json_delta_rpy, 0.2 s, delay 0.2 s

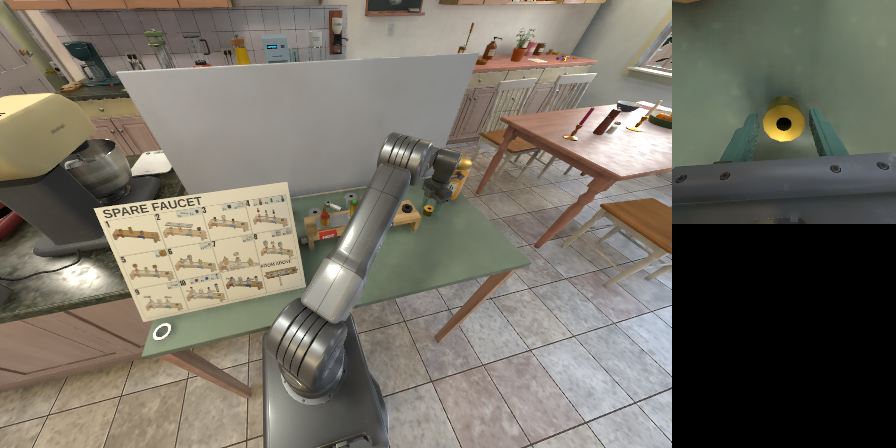R 505 -572 28, 0 0 -100, -99 -17 0, 53. Base. Head -14 46. Camera -89 -23 662, 68 -16 -72, -24 -97 0

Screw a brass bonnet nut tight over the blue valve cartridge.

{"arm": {"position": {"x": 0.2, "y": 0.2, "z": -0.4}, "grip": 0.12}}
